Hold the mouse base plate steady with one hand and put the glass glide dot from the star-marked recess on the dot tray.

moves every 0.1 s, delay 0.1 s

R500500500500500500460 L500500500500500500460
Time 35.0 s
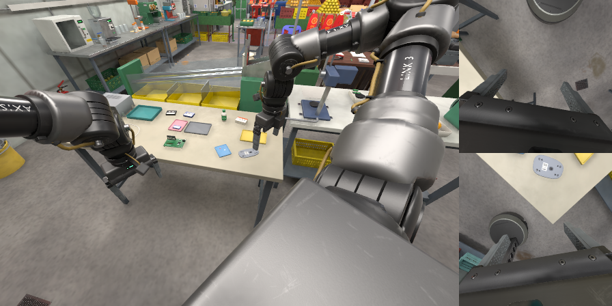C545 R538608373500600500573500568110e590513353 L433617329500600500427500432110e425514272

R500499501500497500460 L502499501499498499460
R499498504500492500460 L506498503497494497460
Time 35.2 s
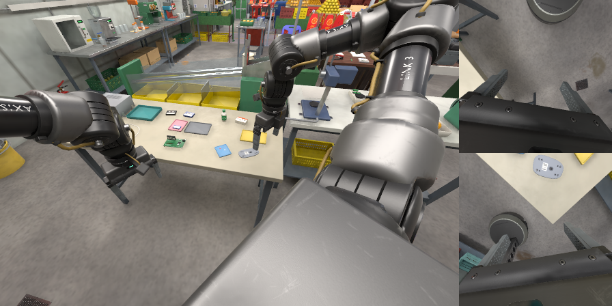C545 R538608373500600500572500569100e590513353 L433617329500600500428500431093e425514272

R498496508500484500460 L513496506495489494460
R497496511500478500464 L518495509493485491460
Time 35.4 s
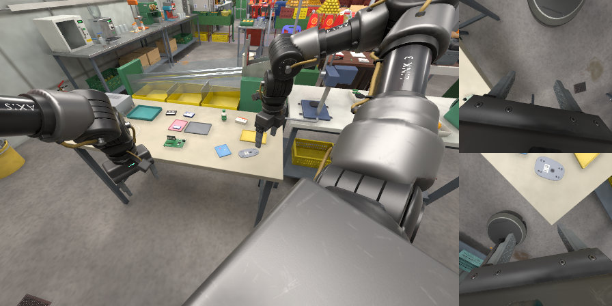C545 R537608375500600500565500576071e589512354 L435617330504600497433500426064e425516273

R497494515500471500500 L524493513491481488460
R496493518500464500500 L530491517490476484462
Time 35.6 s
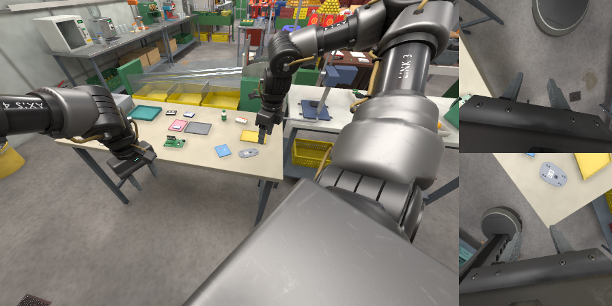C545 R537607377500600500554500584050e589511354 L439616332510599493440501420042e426517274

R496492520500460500500 L534489520490473481500
R496492521500458500500 L535488521491472480500
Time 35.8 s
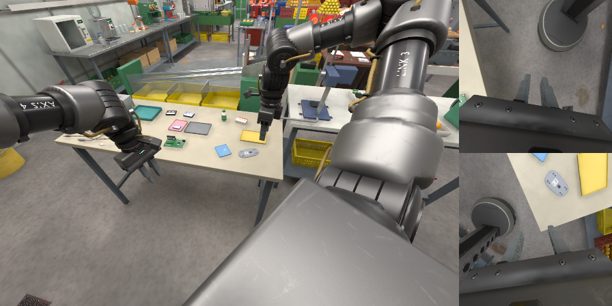C545 R536605381500600500523500597050e585509354 L447613337527596488459500409012e426525277

R496492521501458500500 L535488522494472479500
R495492521501458500500 L534488523496472479500
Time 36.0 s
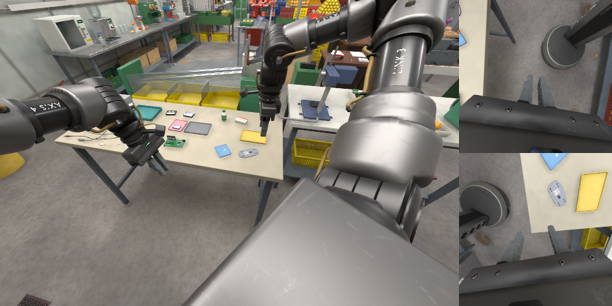C545 R535604386500600500494500600050e582507354 L454611341542590490478500402012e424531279

R496491520500458500500 L534488524498471478500
R496491520500458500500 L533487525501471478500
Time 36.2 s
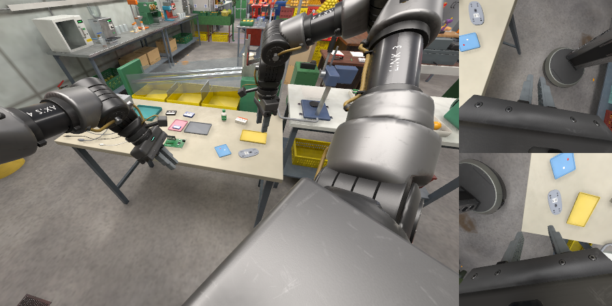C545 R534602390500600500465500594050e579505354 L461608346556583498498500400012e420536278

R495491521500458500500 L532486526503471478500
R495492521501458500500 L531485527505472478500
